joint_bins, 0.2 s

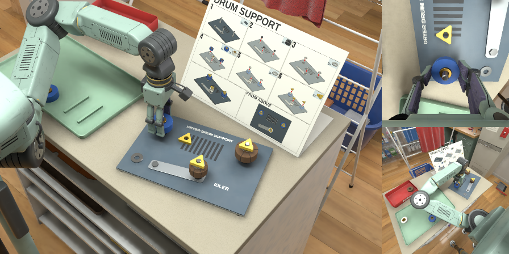R joints -39 110 69 122 62 96 -14, 552 -169 57, 0 0 -100, -96 -28 0, 56. Torso joints 578. Base. Camera -75 -801 980, 52 44 -73, 65 -76 0

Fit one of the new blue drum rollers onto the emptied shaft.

128 128 127 128 127 128 128 181 128 128 128 128
